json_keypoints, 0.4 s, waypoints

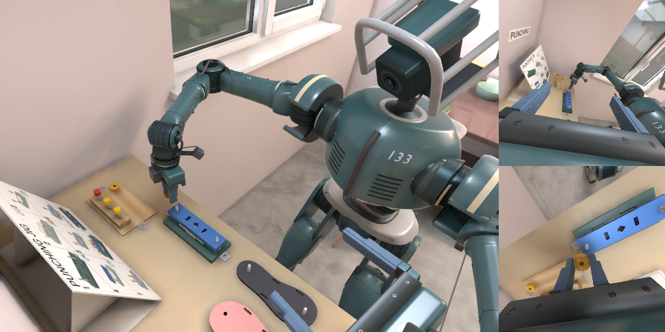R 410 -373 103, 0 0 -100, 12 99 0, 27. L 497 123 443, -13 -98 -18, -96 8 27, 110. Base. Camera 722 197 782, -56 -51 -66, -73 68 9
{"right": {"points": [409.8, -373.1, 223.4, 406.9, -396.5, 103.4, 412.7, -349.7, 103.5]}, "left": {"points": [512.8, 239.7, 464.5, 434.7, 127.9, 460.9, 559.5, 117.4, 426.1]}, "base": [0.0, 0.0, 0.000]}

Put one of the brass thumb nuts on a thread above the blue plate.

{"right": {"points": [400.7, -355.1, 215.9, 401.9, -365.5, 95.9, 400.3, -345.2, 95.9]}, "base": [-0.3, 0.0, 0.000]}
